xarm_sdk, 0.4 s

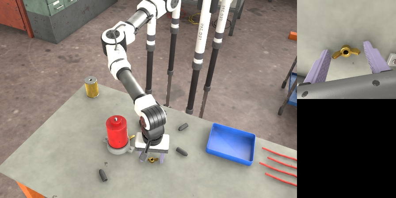R 774 309 16, -1 0 -100, 51 -86 0, 61. Camera 1217 595 808, -60 -41 -68, -58 81 2
arm.set_servo_cartesian([774.2, 309.4, 15.8, -179.7, 0.6, 30.4])
arm.set_gripper_position(468)

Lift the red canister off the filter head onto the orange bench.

arm.set_servo_cartesian([775.4, 309.9, 57.7, -180.4, -1.9, 29.7])
arm.set_gripper_position(770)
